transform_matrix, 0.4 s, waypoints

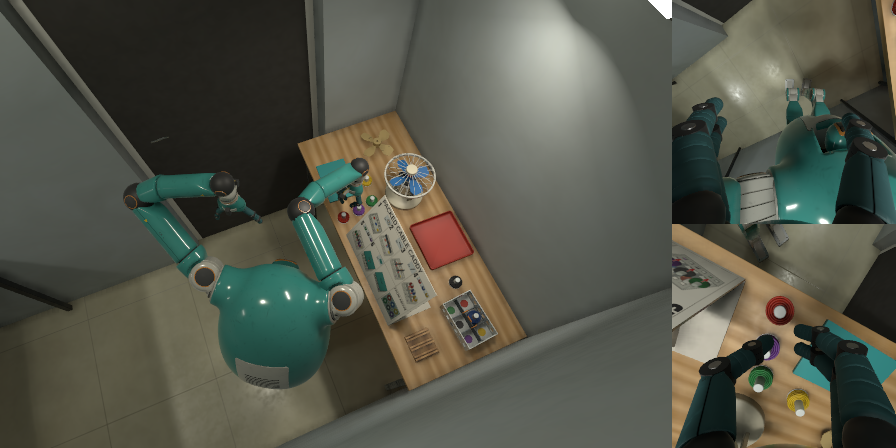R 521 -177 110, -15 12 -98, 47 88 4, 22, tips 0 -20 145, 12 19 147, -12 19 147. L 277 180 348, -1 0 -100, 0 -100 0, 126, tips 0 75 145, 12 -74 147, -12 -74 147. Base. Camera -266 -241 1681, 40 6 -92, 17 -99 1
right matrix: -0.870 0.471 -0.145 0.521 0.457 0.881 0.121 -0.177 0.185 0.039 -0.982 0.110; gripper: 0.022; thumb: 0.000 -0.020 0.145; index: 0.012 0.019 0.147; middle: -0.012 0.019 0.147
left matrix: 1.000 0.001 -0.006 0.277 0.001 -1.000 -0.005 0.180 -0.006 0.005 -1.000 0.348; gripper: 0.126; thumb: 0.000 0.075 0.145; index: 0.012 -0.074 0.147; middle: -0.012 -0.074 0.147
base: 0.000 0.000 0.000

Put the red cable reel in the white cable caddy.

right matrix: -0.868 0.473 -0.152 0.513 0.459 0.880 0.122 -0.171 0.192 0.036 -0.981 0.099; thumb: 0.000 -0.019 0.145
left matrix: 1.000 0.000 -0.006 0.277 0.000 -1.000 -0.004 0.180 -0.006 0.004 -1.000 0.348
